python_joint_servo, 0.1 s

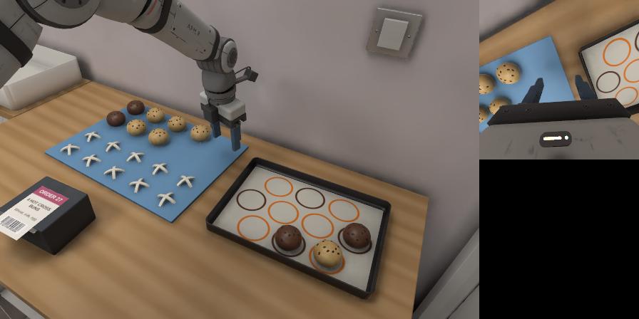R joints 0 54 72 -3 47 19, 753 -12 82, 12 -4 -99, -30 -95 1, 64. Torso joints 556. Base. Camera 182 -363 558, 68 37 -63, 50 -86 4
arm.servo_j([0.003, 0.941, 1.261, -0.060, 0.824, 0.339])
arm.gripper.move(0.064)
torso.move(0.556)
base.move(0.000, 0.000, 0.000)

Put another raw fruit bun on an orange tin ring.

arm.servo_j([-0.072, 0.990, 1.166, -0.073, 0.845, 0.399])
